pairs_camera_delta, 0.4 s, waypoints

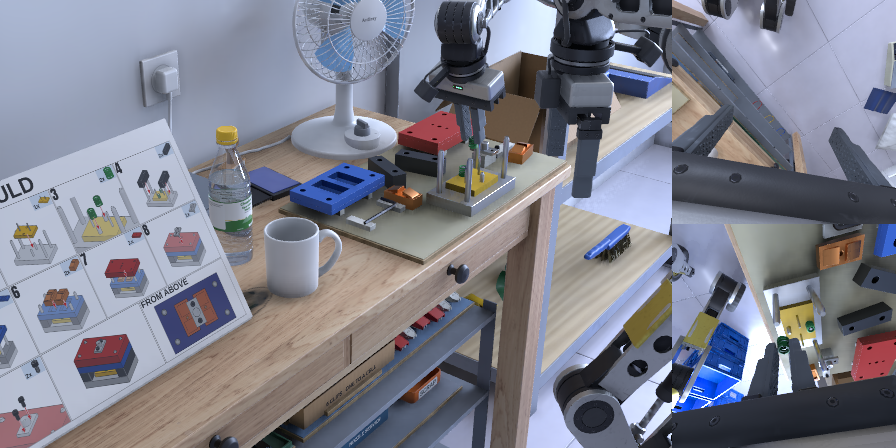R 223 -148 1620, 19 74 65, -79 -28 55, 14. L 274 -69 1171, 0 89 46, 5 46 -89, 110. Base. Camera 754, 0 -89 -46

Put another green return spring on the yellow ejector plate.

R: position x=+25 y=+26 z=+59 rotation rx=+0.2 ry=+0.2 rz=-0.3 grip=-14 | L: position x=+0 y=+0 z=+0 rotation rx=-0.1 ry=+0.0 rz=+0.0 | base forward=+0 left=+0 turn_left=+0.0
